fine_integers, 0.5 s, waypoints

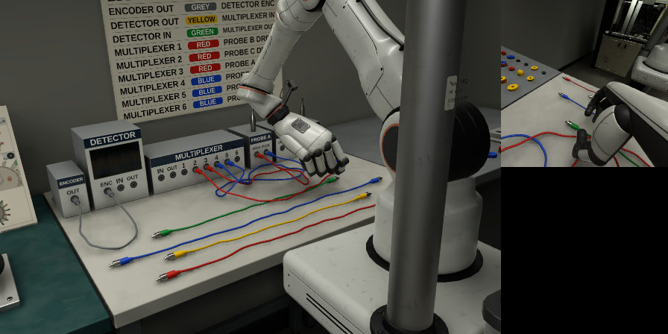R 562 -195 37, 9 -39 -92, -97 -24 0, 20, tips 24 38 154, 24 96 156, 9 62 105, -14 57 93, -30 56 84. Base. Camera -376 525 482, 83 -44 -34, -48 -88 -4
56212,-19537,3746,22380,-17591,4689,1962,2416,3796,15449,2423,9574,15642,861,6202,10501,-1397,5656,9328,-3039,5582,8402,0,0,0

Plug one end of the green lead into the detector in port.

56428,-21210,2328,22354,-18105,5205,1452,2416,4196,15449,2423,9074,15642,882,6155,10474,-1402,5665,9329,-3040,5661,8359,0,0,-1
